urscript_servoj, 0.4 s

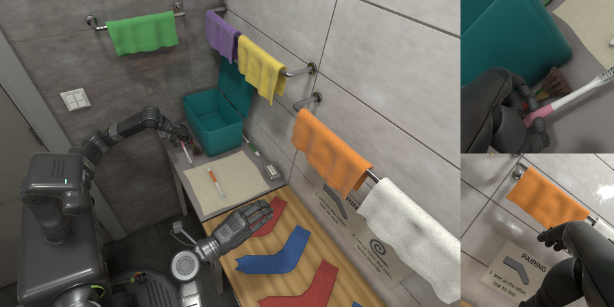R joints 89 60 -59 138 -163 70 -108, 532 -170 1093, 81 14 -57, 56 8 82, 96, tips 15 -12 123, 21 106 124, 4 106 125, -13 107 122, -28 104 102. L joints 42 67 -10 113 63 -86 25, 496 400 888, 0 0 -100, -100 -1 0, 2, tips 18 -34 107, 19 -58 107, 7 -44 65, -10 -42 57, -22 -42 52. Torso joints 173. Base. Camera 310 -476 1755, 30 61 -73, 90 -44 0
servoj([1.5515, 1.0399, -1.0251, 2.4018, -2.8517, 1.2148, -1.8909]) # right
rq_move(0) # right
set_thumb([0.015, -0.012, 0.123]) # right
set_index([0.021, 0.106, 0.124]) # right
set_middle([0.004, 0.106, 0.125]) # right
set_ring([-0.013, 0.107, 0.122]) # right
set_little([-0.028, 0.104, 0.102]) # right
servoj([0.7360, 1.1642, -0.1702, 1.9675, 1.0914, -1.5044, 0.4347]) # left
rq_move(250) # left
set_thumb([0.018, -0.034, 0.107]) # left
set_index([0.019, -0.058, 0.107]) # left
set_middle([0.007, -0.044, 0.065]) # left
set_ring([-0.010, -0.042, 0.057]) # left
set_little([-0.022, -0.042, 0.052]) # left
set_torso([0.173])
set_base([0.000, 0.000, 0.0000])

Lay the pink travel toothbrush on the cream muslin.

servoj([0.9266, 0.9969, -0.3434, 2.0775, 0.9691, -1.6756, 0.6102]) # left
rq_move(254) # left
set_thumb([0.018, -0.038, 0.105]) # left
set_index([0.019, -0.054, 0.106]) # left
set_ring([-0.011, -0.042, 0.057]) # left
set_little([-0.021, -0.042, 0.052]) # left
